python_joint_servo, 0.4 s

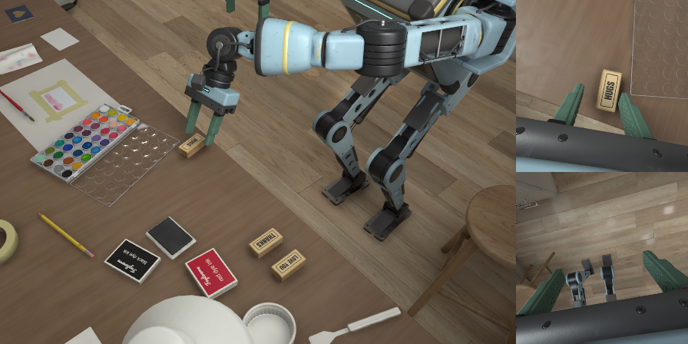R joints 152 38 -85 106 -66 102 -108, 473 -156 187, 0 0 -100, 0 -100 0, 110. L joints 139 -4 -106 55 80 -72 73, 717 -26 47, 49 8 -87, 17 -99 0, 50. Torso joints 215. Camera 1155 692 820, -44 -52 -73, -76 65 0
right.servo_j([2.655, 0.656, -1.490, 1.856, -1.153, 1.788, -1.880])
right.gripper.move(0.110)
left.servo_j([2.433, -0.078, -1.848, 0.960, 1.400, -1.261, 1.272])
left.gripper.move(0.050)
torso.move(0.215)

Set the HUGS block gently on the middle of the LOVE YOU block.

right.servo_j([2.655, 0.654, -1.489, 1.855, -1.153, 1.789, -1.880])
left.servo_j([2.392, -0.135, -1.843, 0.845, 1.398, -1.251, 1.239])
